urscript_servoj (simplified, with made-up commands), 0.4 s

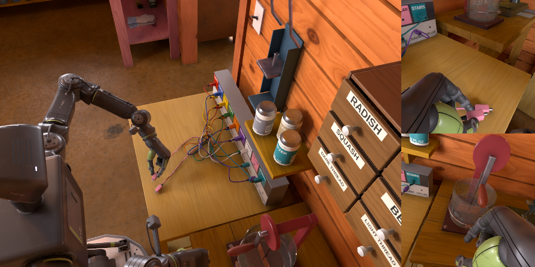R joints 118 74 -87 134 -95 78 -96, 394 -213 255, 9 36 -93, 97 -24 0, 12, tips 15 28 125, 15 65 125, 6 44 74, -10 41 66, -22 39 59. L joints 72 79 -89 117 124 -40 -7, 357 193 51, -37 -52 -77, -82 57 1, 3, tips 15 -35 124, 16 -59 125, 7 -45 62, -10 -42 56, -22 -42 51. Torso joints 282. Base. Camera 326 -481 1125, 19 59 -78, 96 -29 1
right: servoj([2.0659, 1.2832, -1.5169, 2.3376, -1.6593, 1.3673, -1.6691])
right: rq_move(224)
right: set_thumb([0.015, 0.028, 0.125])
right: set_index([0.015, 0.065, 0.125])
right: set_middle([0.006, 0.044, 0.074])
right: set_ring([-0.010, 0.041, 0.066])
right: set_little([-0.022, 0.039, 0.059])
left: servoj([1.2607, 1.3785, -1.5620, 2.0414, 2.1601, -0.7038, -0.1225])
left: rq_move(248)
left: set_thumb([0.015, -0.035, 0.124])
left: set_index([0.016, -0.059, 0.125])
left: set_middle([0.007, -0.045, 0.062])
left: set_ring([-0.010, -0.042, 0.056])
left: set_little([-0.022, -0.042, 0.051])
set_torso([0.282])
set_base([0.000, 0.000, 0.0000])

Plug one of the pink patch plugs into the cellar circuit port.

right: rq_move(223)
right: set_thumb([0.015, 0.027, 0.125])
right: set_index([0.014, 0.066, 0.125])
right: set_little([-0.021, 0.039, 0.059])
left: servoj([1.3547, 1.2353, -1.5999, 2.0493, 1.8590, -0.6516, 0.3624])
left: rq_move(255)
left: set_thumb([0.019, -0.063, 0.112])
left: set_index([0.022, -0.031, 0.111])
left: set_middle([0.007, -0.045, 0.064])
left: set_ring([-0.010, -0.043, 0.056])
left: set_little([-0.021, -0.041, 0.052])
set_base([0.000, 0.000, -0.0002])
